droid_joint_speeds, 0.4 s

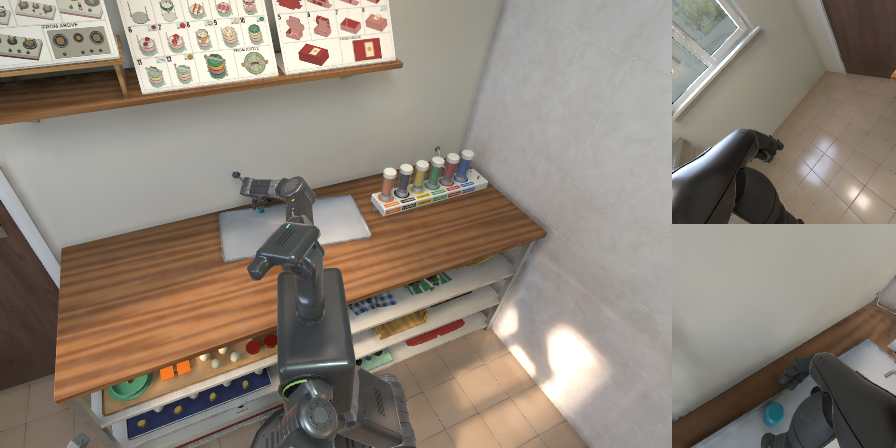R joints 77 95 -107 56 66 -59 118, 169 -880 870, 20 -19 -96, -71 -70 -1, 63, tips 15 8 124, 24 86 126, 6 85 126, -10 41 66, -22 40 59. L joints 118 66 -100 103 81 -71 38, 509 338 1110, 0 0 -100, -100 0 0, 96, tips 15 12 123, 21 -106 124, 4 -106 125, -13 -107 122, -28 -104 102. Torso joints 301. Base. Camera 40 565 2064, -11 -73 -68, -99 11 4

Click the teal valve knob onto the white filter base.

[0.00, -0.01, 0.00, -0.01, 0.00, 0.00, 0.01, 0.34, 0.000, 0.000, 0.000, 0.000, 0.000, 0.000, 0.000, 0.000, 0.000, 0.000, 0.000, 0.000, 0.000, 0.000, 0.000, 0.00, 0.00, 0.00, 0.00, 0.00, 0.00, 0.00, 0.00, 0.000, 0.000, 0.000, 0.000, 0.000, 0.000, 0.000, 0.000, 0.000, 0.000, 0.000, 0.000, 0.000, 0.000, 0.000, 0.000, 0.000, 0.000, 0.000]
